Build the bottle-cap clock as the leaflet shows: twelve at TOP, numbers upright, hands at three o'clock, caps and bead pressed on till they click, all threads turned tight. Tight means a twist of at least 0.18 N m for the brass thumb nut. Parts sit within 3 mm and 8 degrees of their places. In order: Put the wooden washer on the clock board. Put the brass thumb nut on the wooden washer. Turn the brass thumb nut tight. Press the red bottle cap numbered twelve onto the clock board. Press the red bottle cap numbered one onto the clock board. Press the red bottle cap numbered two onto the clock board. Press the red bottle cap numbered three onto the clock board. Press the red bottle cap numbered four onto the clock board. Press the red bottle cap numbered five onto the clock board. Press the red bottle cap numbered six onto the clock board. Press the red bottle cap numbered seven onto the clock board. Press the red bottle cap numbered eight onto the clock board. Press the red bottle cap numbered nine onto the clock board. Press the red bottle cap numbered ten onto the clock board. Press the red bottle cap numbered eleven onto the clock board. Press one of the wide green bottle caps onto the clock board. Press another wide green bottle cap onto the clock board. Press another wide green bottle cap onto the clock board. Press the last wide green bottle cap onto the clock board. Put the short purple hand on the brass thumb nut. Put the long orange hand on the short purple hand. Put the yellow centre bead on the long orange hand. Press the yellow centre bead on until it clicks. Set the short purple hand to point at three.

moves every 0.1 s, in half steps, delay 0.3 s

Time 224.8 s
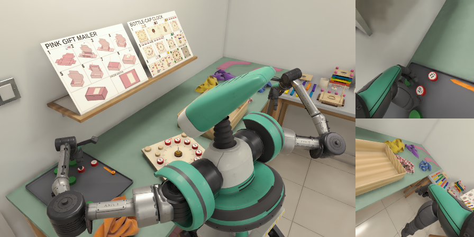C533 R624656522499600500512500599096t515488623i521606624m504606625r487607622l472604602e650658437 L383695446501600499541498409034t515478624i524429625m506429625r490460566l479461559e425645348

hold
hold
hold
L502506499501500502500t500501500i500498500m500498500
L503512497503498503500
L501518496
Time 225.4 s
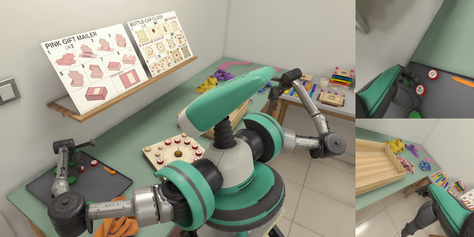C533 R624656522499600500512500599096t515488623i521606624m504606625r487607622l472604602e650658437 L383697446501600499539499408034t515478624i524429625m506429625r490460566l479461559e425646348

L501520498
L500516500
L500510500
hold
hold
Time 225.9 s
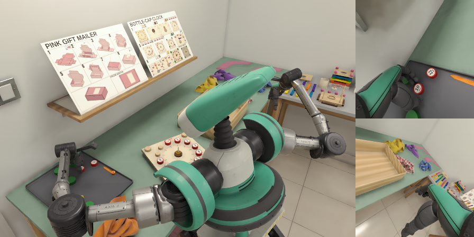C533 R624656522499600500512500599096t515488623i521606624m504606625r487607622l472604602e650658437 L383701445500600500539500408037t515479624i524427625m506427625r490460566l479461559e425647347

L500500500
hold
Lt500498500i500502500m500502500
Lt500496500i500504500m500504500
Li500504500m500504500
Lt500497500i500504500m500504500
Lt500498500i500504500m500504500
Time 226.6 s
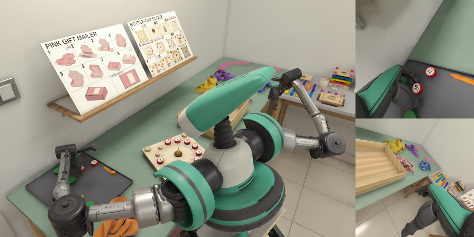C533 R624656522499600500512500599096t515488623i521606624m504606625r487607622l472604602e650658437 L383702445500600500539500408035t515478624i524428625m506428625r490460566l479461559e425647347

Lt500498500i500504500m500504500
Lt500502500i500499500m500504500
Lm500505500
Lt501492499i499505499m500503499r500500499l500500499
Lt502482496i499510498m500505497r500500497l500500497
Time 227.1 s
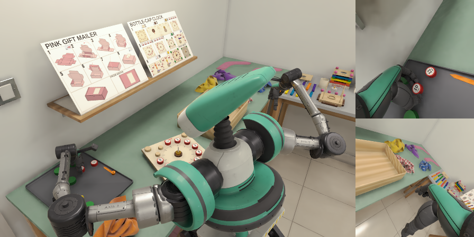C533 R624656522499600500512500599096t515488623i521606624m504606625r487607622l472604602e650658437 L383702445500600500539500408026t515475624i524433625m506434625r490460566l479461559e425647347

Lt501487497i499506498m500502498l501500497
L500490500t501487497i499506498m500504498r500500497
L502476499t501485496i499508498m500506498r500500497l501499498
L512460501500504500500t501484496i499509498m500507497l501499498
L527452506500506500500i498510498r500500497l500500498
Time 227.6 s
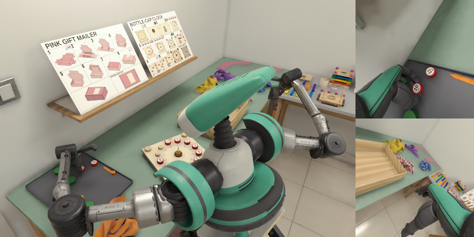C533 R624656522499600500512500599096t515488623i521606624m504606625r487607622l472604602e650658437 L383702445500600500539500408024t515474624i524434625m506436625r490460563l479461557e425647347

L554452513500508500500t501484496m500507498l500500498e502480494
L582460519498512499500r500499497l500500498e502480494
L604470523498514499500t502482495i499510497m500508497l500499498
L615484527498514499500t502480494i499511497m499509497r500499498l500499498
L619488528500512500500t502477493i498513496m499510496r500499498
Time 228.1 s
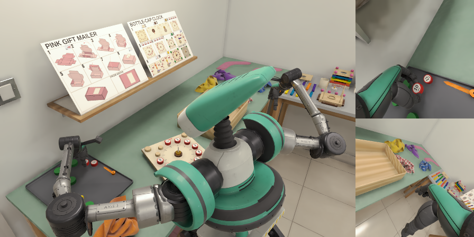C533 R623656522499600500512500599096t515488623i521606624m504606625r487607622l472604602e650657436 L391691448499600501535501406023t515473624i524434625m506436625r490460559l479460554e425644346

L621490528501512498500t502476492l500499499
L623490527499514498500r499499499e495490526
L623490527498514499500r499498499e495486540
L621490528500514500500e495490546
L619490528500514500500e496490551
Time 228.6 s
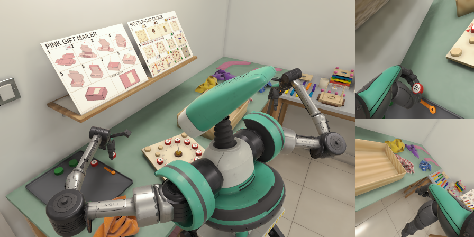C533 R624656522499600500512500599096t515488623i521606624m504606625r487607622l472604602e650657436 L422687456499600500523501403022t515473624i524434625m506437625r490458556l478458551e425643347

L615494527498514499500
L609494525498512499500
L598502522501512498500t502480494i499512497m500508497
L580510519501514498500t502484496i499510497m500506498
L557516512501512498500
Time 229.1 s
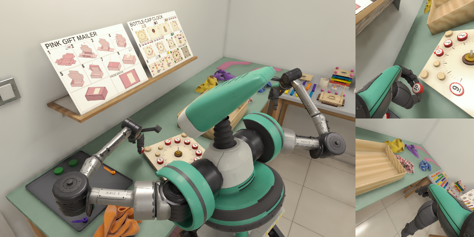C533 R624656522499600500512500599096t515488623i521606624m504606625r487607622l472604602e650658437 L457685464499600500510500401022t515473624i523434625m506437625r490457556l478458551e424639364

L533520507500510500500e504502522
L516518502
L506510502500504500500
L500506500
L498504499
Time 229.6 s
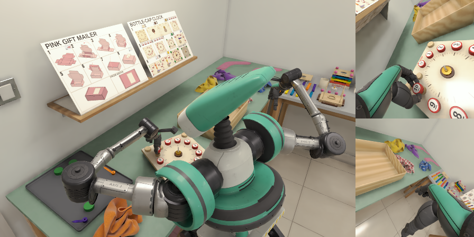C533 R624656522499600500512500599096t515488623i521606624m504606625r487607622l472604602e650657437 L470688468499600500501500400023t514474624i524435625m506437625r490457556l478458551e425640372

hold
L500500500
hold
hold
hold
L498502499501502498500
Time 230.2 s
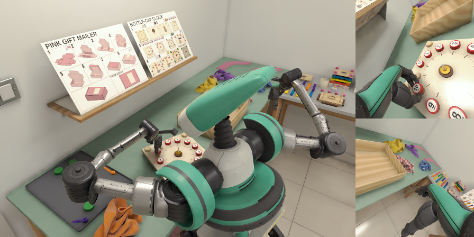C533 R624656522499600500512500599096t515488623i521606624m504606625r487607622l472604602e650657436 L471690468499600500500500400023t514474624i524435625m506437625r490457556l478458551e425641373

L496508499
L496510501502502499500
L499510502
L500510500
L501512498
L501512498
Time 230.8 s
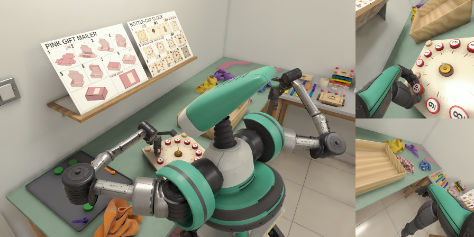C533 R624656522499600500512500599096t515488623i521606624m504606625r487607622l472604602e650657436 L470691468500600501498501400023t514474624i524435625m506437625r490457556l478458551e425642372

L500512500
L500510500
L500510500
L500514500t503480494i498510497m500507497
L500518500t503478493i498512497m500508497
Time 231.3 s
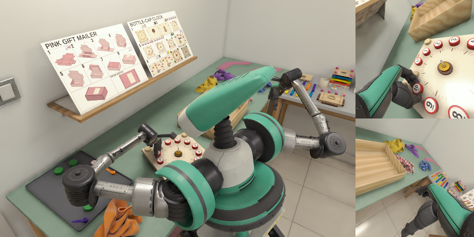C533 R624656522499600500512500599096t515488623i521606624m504606625r487607622l472604602e650657436 L470694468500600501498501400023t514474624i524435625m506437625r490457556l478458551e425644372

L500520500t504475492i498513496m500508497
L500524500
L499502502500500500500t503476492i498512496m500509496
L499502502498500499500
hold
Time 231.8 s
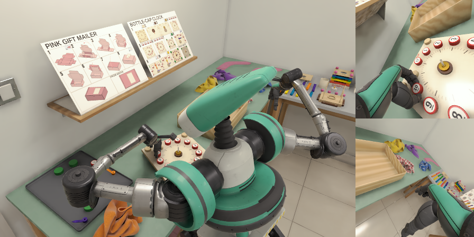C533 R624656522499600500512500599096t515488623i521606624m504606625r487607622l472604602e650657436 L470695468500600502498502400022t514474624i524436625m506438624r490457556l478458551e425644371

hold
L500502500
hold
Li499511497m500508497
L502502501t502488498i499505499m500504499
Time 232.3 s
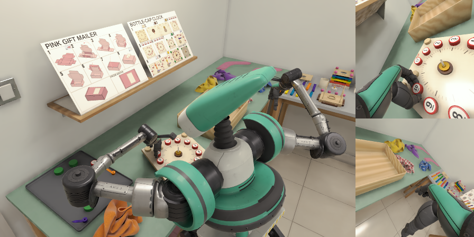C533 R624656522499600500512500599096t515488623i521606624m504606625r487607622l472604602e650657436 L470695468500600501498501400022t514474624i524436625m506438624r490457556l478458551e425644372

L502502501498500501500t500501500i499500500m499500500
L502496501i499499500m500499500
L500486500t500501500i500498500m500498500
L494468498500494500500t500501500i500498500m501498500
L484450498499486502500t500502500i500497500m500497500
L460450493499474502500t501503500i500495500m500493500r500501502l500500502
L430462490500464500500r500502506l501502505
L406478488500458500500m500495500r500501504l500501503e496486462
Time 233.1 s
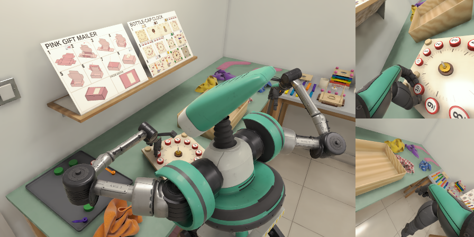C533 R624656522499600500512500599096t515488623i521606624m504606625r487607622l472604602e650657436 L469692468500600500500500400027t514477624i523433625m506435625r490457556l478458551e425643372

L394494484500456500500i500499500r501503504l501502505e498492462
L390506483500456500500i500499500m500499501r501502504e498502462
L390512485499456502500l501501504e499502468
L390514485499456502500r500500502
L390512485499456502500r499500502
